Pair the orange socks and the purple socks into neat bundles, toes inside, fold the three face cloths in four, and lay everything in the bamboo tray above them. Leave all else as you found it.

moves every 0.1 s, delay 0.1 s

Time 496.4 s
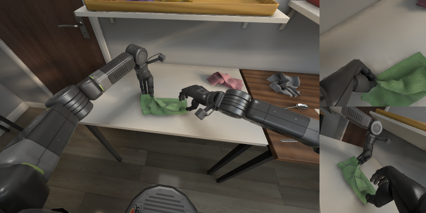C551 R528612343474593525451465580036t515522624i521572625m504572625r487572622l472574610e619575269 L488625370513584447493447415000t514459625i520450625m504449625r487453621l473451610e430578313 E508546

R501505504505486501500
R501505503504485501500
R501506503504485501500
R501506504504487501500
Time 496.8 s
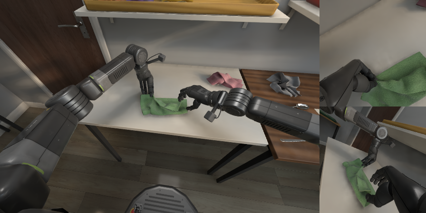C551 R528615344468592524437460567036t515522624i521572625m504572625r487572622l472574610e620569270 L488625370513584447493447415000t514459625i520450625m504449625r487453621l473451610e430578313 E508546

R500506504504488501500e497490507
R500506505503488501500
R498507504503487501500
R497509504503486501500
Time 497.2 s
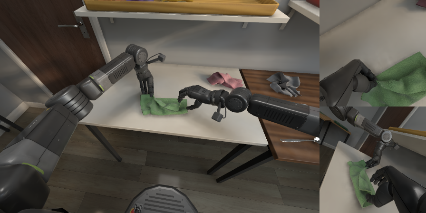C551 R528617347463590523428456554036t515522624i521572625m504572625r487572622l472574610e618570271 L488625370513584447493447415000t514459625i520450625m504449625r487453621l473451610e430578313 E508546

R496510503503486501500
R495511504503487501500
R495512504502488501500
R495512504502489500500
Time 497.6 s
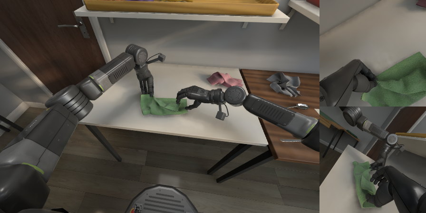C551 R527622348458589519420454538036t515522624i521572625m504572625r487572622l472574610e613582272 L488625370513584447493447415000t514459625i520450625m504449625r487453621l473451610e430578313 E508546

R495510504501491500500
R496507502501493500500
hold
hold
